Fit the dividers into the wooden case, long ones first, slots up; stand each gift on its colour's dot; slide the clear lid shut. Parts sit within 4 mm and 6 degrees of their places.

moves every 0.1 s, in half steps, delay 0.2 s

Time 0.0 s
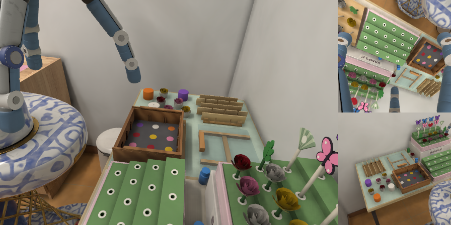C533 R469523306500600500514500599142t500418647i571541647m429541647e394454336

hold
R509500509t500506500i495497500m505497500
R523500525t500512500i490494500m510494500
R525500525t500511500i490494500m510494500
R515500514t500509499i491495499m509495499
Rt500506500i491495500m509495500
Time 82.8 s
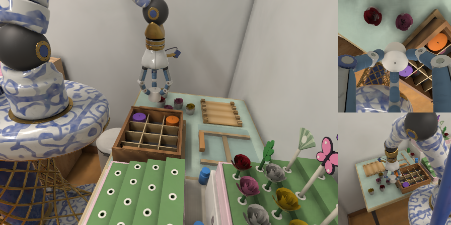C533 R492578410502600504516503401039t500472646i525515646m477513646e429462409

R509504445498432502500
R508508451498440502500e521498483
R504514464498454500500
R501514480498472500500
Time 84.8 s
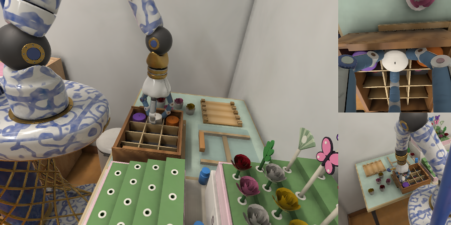C533 R494594393500600500579500438040t500472646i526515646m477513646e447467405

hold
hold
R502500500
R504500501t500501500i501500500m499500500
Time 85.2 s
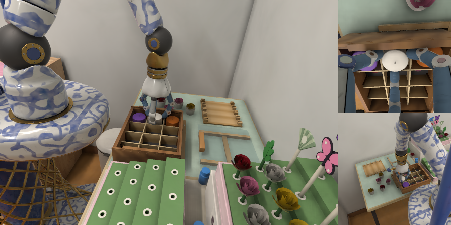C533 R494594393500600500579500438044t500470646i527516646m476514646e447467405

Rt500503499i496498499m504498498
Rt500506498i492495498m509495497
Rt500507498i490494497m510494496
Rt500503499i495497498m504497499
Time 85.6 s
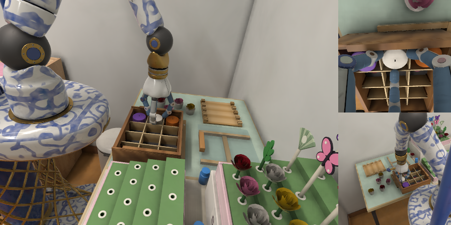C533 R495594393500600500579500438044t500470646i527516646m475514646e448467405

Rt500503500i495497499m503498500
Ri497499500m503499500
Rt500500501i499500500m501500500
Rt500499500i500501500m500501500
Ri501501500
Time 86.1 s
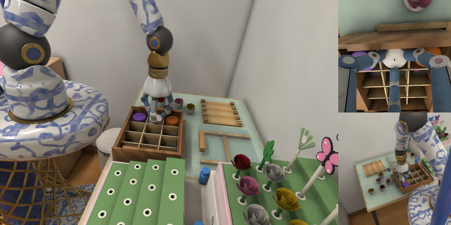C533 R495594393500600500578500438033t500475645i522513645m481511645e447467405

Rt500498501i501501501m498502501
Rt500496501i503502501m495503501
Rt500495501i504502502m493504502
Rm493504502
Rt500497500i504502501m496502501
Rt500499500
Rm498501500
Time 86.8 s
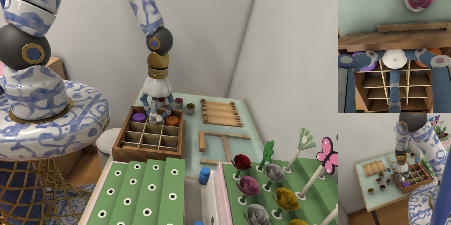C533 R495594393500600500579500438043t500470646i526515646m475515646e448467405

hold
hold
R499472496
R501448492500498500500t500502500i499499500m502499500
R510446477500486500500t500504500i496498500m504498500
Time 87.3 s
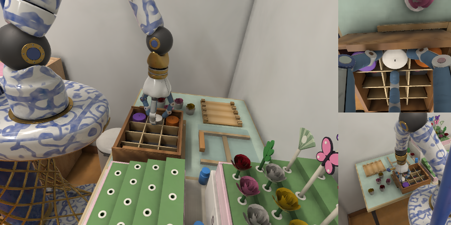C533 R495594393500600500579500438047t500469646i527516646m473516646e448467405

R527458460500472500500t500504500
R543472434500454502500t500504500i496498500m504498500
R554482415500440502500i497498499m503498499e543508470
R559492408500434500500t500506498i492495497m508495497
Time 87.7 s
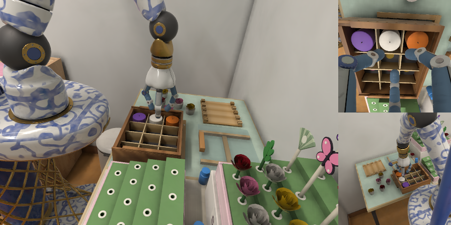C533 R497584388500600500584500446041t500472646i525514646m476514646e443462399

R561498406500432500500t500501500i498499500m502499500
R559500406500432500500t500504499i495497499m505497499
R562500405500432498500t500498502i503502502m497502502
R561504406500432498500t500498501
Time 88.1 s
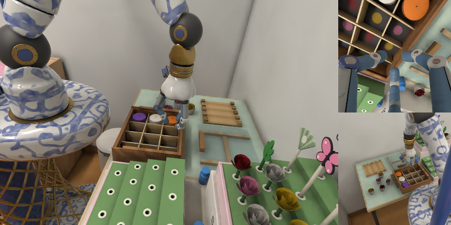C533 R511582367499600501600501496029t500476646i520511645m481511645e453465392

R559508408500432498500m496502501
R554512417498438498500
R544516430498450498500
R530524452500464498500e535530471
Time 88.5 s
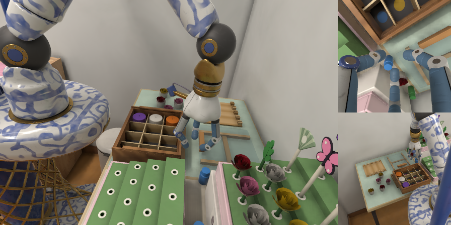C533 R523583347499600501590500544034t500475647i522513647m479512646e466471380

R521528471500478498500
R510518485498490498500
hold
R500500500500500500500
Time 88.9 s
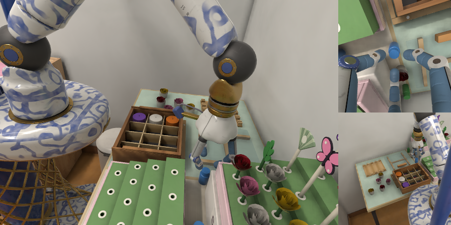C533 R529588338499600501577500563035t500475647i522513647m478513646e473477373

R500500502
hold
hold
R500498500
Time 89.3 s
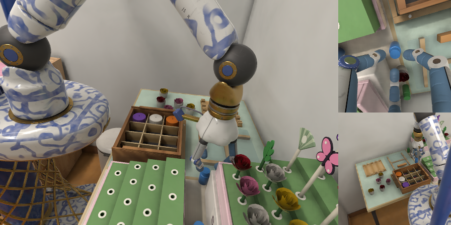C533 R530588338499600500577500564035t500475647i522513647m478513646e474478372

hold
R500498500
R500498500
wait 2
R502514500
R504530501t500503500i497498500m502499500
R504536499t500505500i495497500m504498500
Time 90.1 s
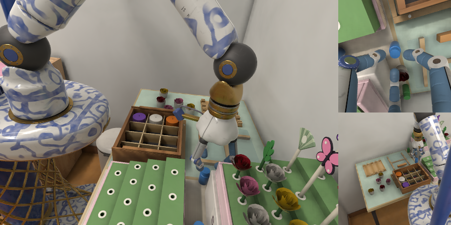C533 R530588338499600500577500564035t500475647i522513647m478513646e474478372

R500532498t500505500
R498518500t500505500i495497500m504498500
Rt500505500i495497500m504498500
Rt500505500i495497500m504498500
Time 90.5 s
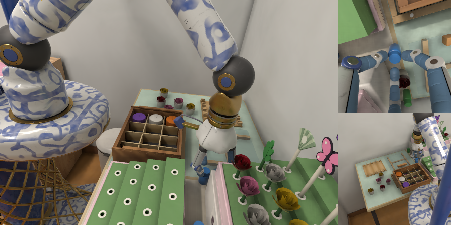C533 R530594338499600500577500564027t500479647i518510647m481511646e477481371

Rt500505500i495497500m504497500
Rt500500499i499500499m502499500
Rt500504498i494497497m504497498
R500496500t500507496i490494494m508495495
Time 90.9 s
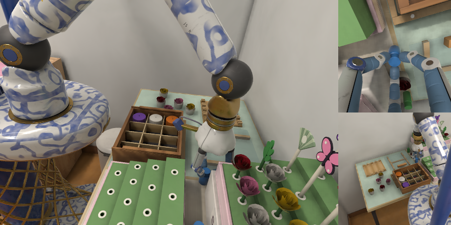C533 R530595338499600500577500564019t500483647i515509648m484509647e477481371

R500480500i491494495m508496496
R500462500
R500446500
R500438502
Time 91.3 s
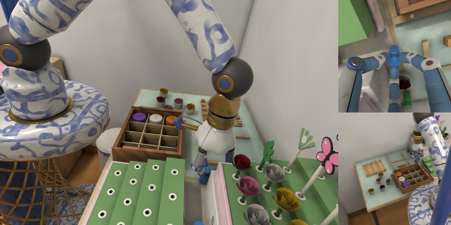C533 R530594338499600500577500564017t500484646i513508647m485509646e477481371

R486438510498504500500
R468444521494508497500
R443460540489516494500
R423476553485524494500t500507497i491494495m509495495
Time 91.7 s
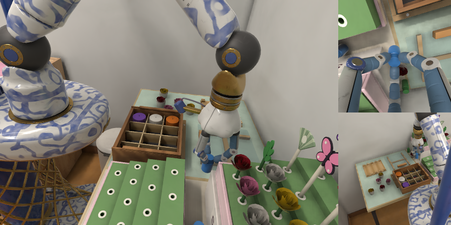C533 R529581339500600500578500563017t500484646i514508647m485509646e470475373

R411492561485526492500m508496496
R416502558487524492500m509495496
R437512543491518494500t500508496i489493494m510495495e450480533
R461516526494512497500t500509496m510494495
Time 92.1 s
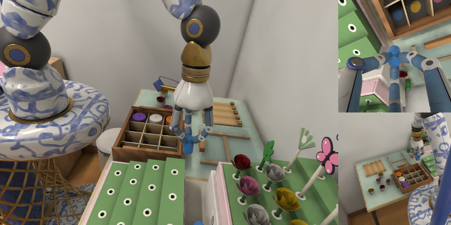C533 R515576349505599490586500550017t500484646i514508647m485509646e454463382

R482512513496506499500t500507497i491494495m509495496
Rt500506498i492495496m507496497
R500500500500500502500
hold
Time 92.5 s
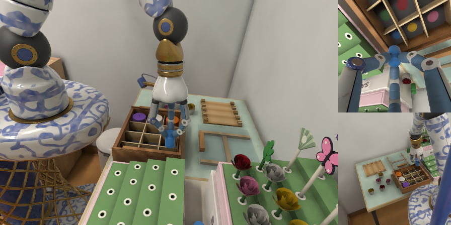C533 R505578355508599485591499542017t500484646i513508647m485509646e446460386

R500500500
hold
hold
hold
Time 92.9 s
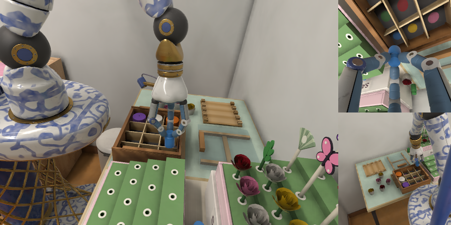C533 R505579355507599484591500542017t500484647i514508647m485509646e447461387

R500514500
R498530500
R498542500
R498544500
R498542500
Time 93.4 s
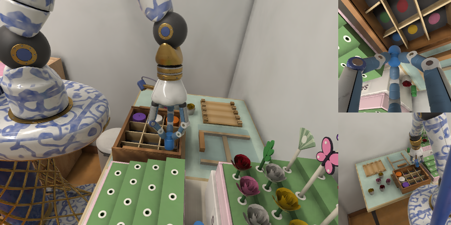C533 R505582355507599484591500542017t500484647i514508647m485509646e449462387

R500536500t500508496i491493495m509495495
R500528500m510494494
R498520500t500505498i494495497m507497497
R498510500t500502499i498499499m502499499
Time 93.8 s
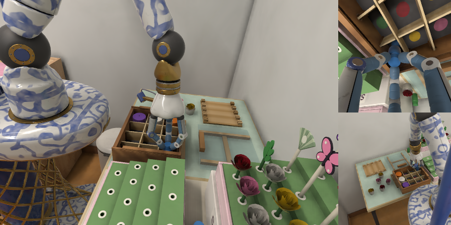C533 R505591355507599484591500542017t500484647i514508647m485509646e456465388

Rt500499500i500501500m499500500
R500500500t500499500i501501500m498501500
Rt500498500i501501500m498501500
Rt500498500i502501500m498501500
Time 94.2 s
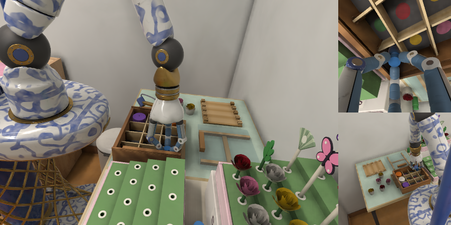C533 R505593355507599484591500542018t500483647i514508647m485509646e458467387

hold
Rm500500501
Rm501500500
hold
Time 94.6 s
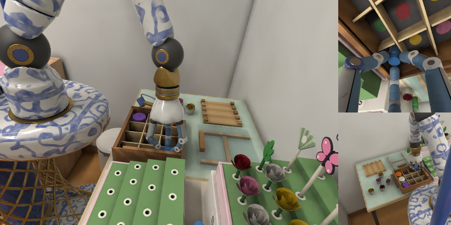C533 R505593355507599484591500542023t500480647i516509647m482510646e458467387

Ri501501500
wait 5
R502474502
R501452504502500500500
R502450502508500503500i501500500
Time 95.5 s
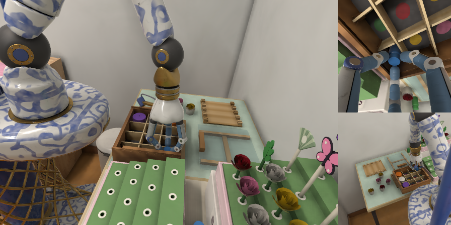C533 R505593355507599484591500542023t500480647i517510647m483510646e458467387

R502464498515500506500
R503480494521500509500m499500500
R501492494521500509500
R499498496513500506500
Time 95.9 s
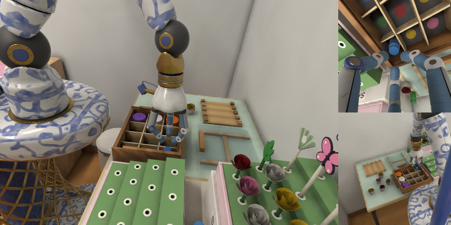C533 R505584355504600492591500542024t500480647i517510647m483510646e452463384

hold
R500500500502500500500
hold
hold
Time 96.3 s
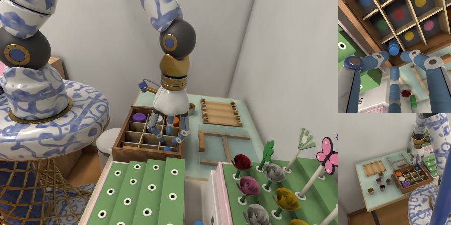C533 R505583355500600500591500542024t500480647i517510647m482510646e453463380

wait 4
R498500500
hold
hold
hold
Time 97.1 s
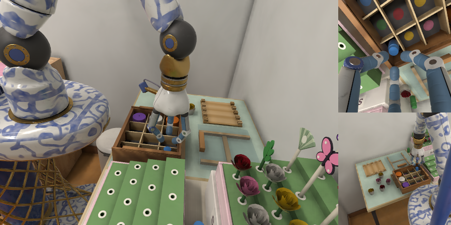C533 R505584355500600500591500542024t500480647i517510647m482510646e454463380

Rt500495502i504502502m496502502
Rt500473505i524514505m477514505
Rt500441499i549528500m449530500
Rt500428486i566538485m436537487
Rt500442478m444532477
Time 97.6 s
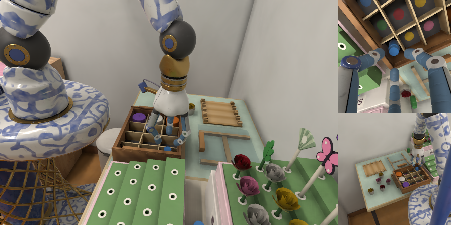C533 R505584355500600500591500542054t500464651i530517651m470517651e454463380

Rt500465480i535520479m466519479
Rt500485488
hold
Rt500495495
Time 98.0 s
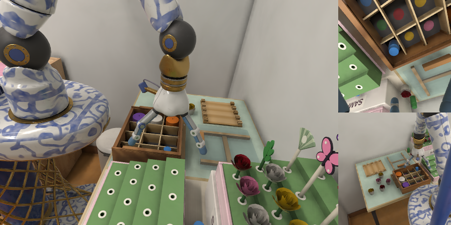C533 R505584355500600500591500542142t500398634i590552634m408553632e454463380

R501498496500502500500t500498498
R503486484508506501500
R505474466517512505500
R510472435531524509500
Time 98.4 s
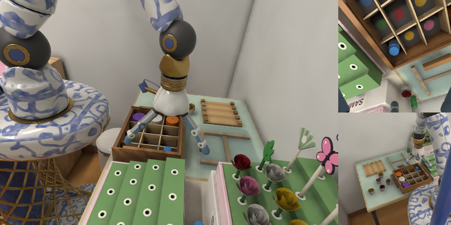C533 R505583354500600501591500541142t500391627i595555629m405555629e454463380

R516480409543534513500e564540429
R519488394550538518500
R519496392551536522500
R519500394551536524500
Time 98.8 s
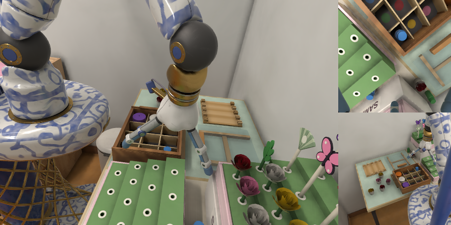C533 R507578340495597525597499523142t500391627i596555629m405555629e460467370

R517504404547532526500
R510504427535524522500
R506504452524514514500
R504502476513508506500
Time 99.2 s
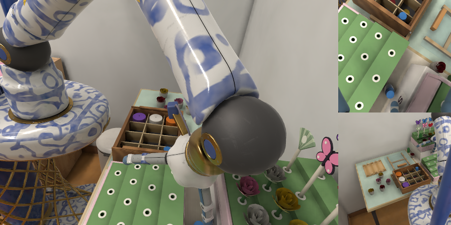C533 R511577320488581558599514501142t500391627i596555629m404555629e475486345

hold
hold
hold
hold
